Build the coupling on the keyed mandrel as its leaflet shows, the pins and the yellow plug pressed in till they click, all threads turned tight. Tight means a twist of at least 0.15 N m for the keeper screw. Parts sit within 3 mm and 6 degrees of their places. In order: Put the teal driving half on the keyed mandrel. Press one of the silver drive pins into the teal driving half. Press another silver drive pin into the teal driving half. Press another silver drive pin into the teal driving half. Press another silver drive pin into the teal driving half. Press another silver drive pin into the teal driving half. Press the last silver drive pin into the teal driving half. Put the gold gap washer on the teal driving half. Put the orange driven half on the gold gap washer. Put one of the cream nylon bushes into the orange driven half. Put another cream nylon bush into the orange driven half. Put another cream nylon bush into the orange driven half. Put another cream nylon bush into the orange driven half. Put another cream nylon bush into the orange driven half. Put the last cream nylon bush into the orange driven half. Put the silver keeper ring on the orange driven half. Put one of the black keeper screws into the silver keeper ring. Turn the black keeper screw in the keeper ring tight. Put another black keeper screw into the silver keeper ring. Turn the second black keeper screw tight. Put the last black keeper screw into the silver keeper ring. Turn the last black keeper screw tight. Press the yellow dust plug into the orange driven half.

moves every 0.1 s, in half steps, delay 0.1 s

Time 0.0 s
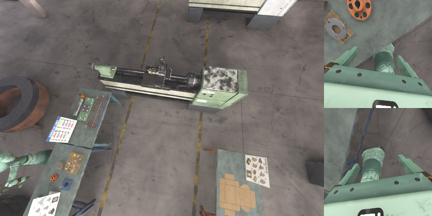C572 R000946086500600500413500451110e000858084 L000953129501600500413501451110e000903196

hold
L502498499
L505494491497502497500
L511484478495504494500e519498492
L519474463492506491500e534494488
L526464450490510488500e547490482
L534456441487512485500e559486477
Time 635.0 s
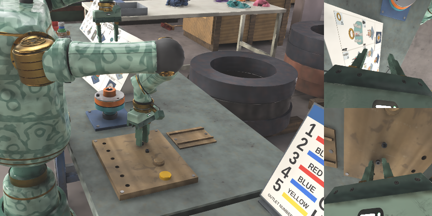C527 R491679525500600500440500420024e505582469 L447623639503600492408500461059e377587655

hold
R500500500500500500500
R500500500
R500498500
R498488498
R498478500
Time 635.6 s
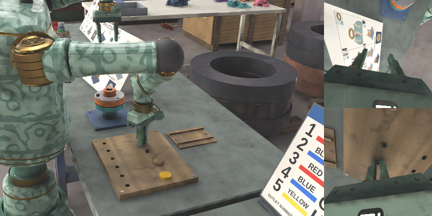C527 R491679525500600500440500420011e505582469 L447623639503600492408500461059e377587655

R496468504500496500500
R495462511500488500500
R485460530500470500500
R473458551500450500500
R463454570500434500500
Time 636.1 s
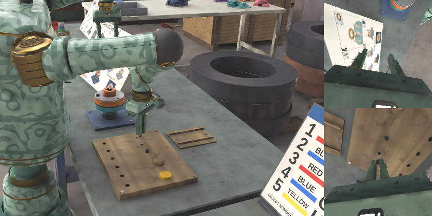C527 R487668532500600500459500409011e504574473 L447623639503600492408500461059e377587655

R456450583500422500500
R453448587500418500500
R455448587500416500500
R455448587500416500500
R455450585500418500500
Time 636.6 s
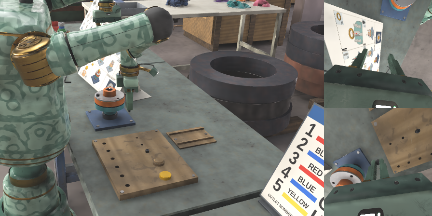C527 R477656552500600500525499403011e499567491 L447623639503600492408500461059e377587655

R456456583500420500500
R460466579500424500500
R468490560502440500500
R478514538502460500500
R490526519502480502500
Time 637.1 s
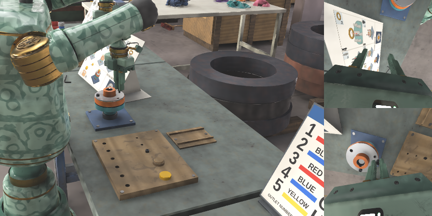C527 R466648572501600499579499438011e488564509 L447623639503600492408500461059e377587655

R497526506
R500516500
R500504498
hold
hold
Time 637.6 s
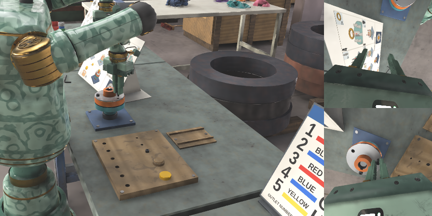C527 R466653574500600500582500443011e487568512 L447623639503600492408500461059e377587655

R500500498
R500504498500500498500
R500508496498500498500
R498510496
R498510498
R500510498
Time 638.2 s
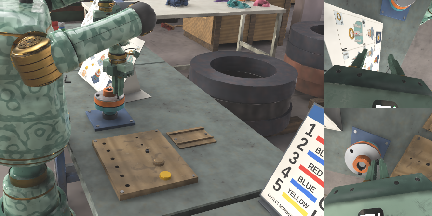C527 R466654573501600499582499443011e487569512 L447623639503600492408500461059e377587655

R500510498
hold
hold
R500504498500542500500
R500504498500586498500
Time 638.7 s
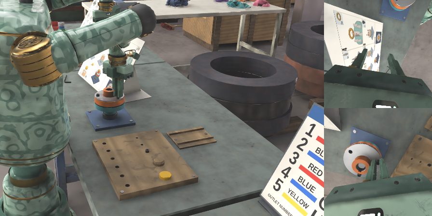C527 R465656573501600499582499443011e487570513 L447623639504600492408500461059e377587655

R500504498500604498500
R500504498502606498500
R500504498502604500500
R500504500500604500500
R500504500500606500500
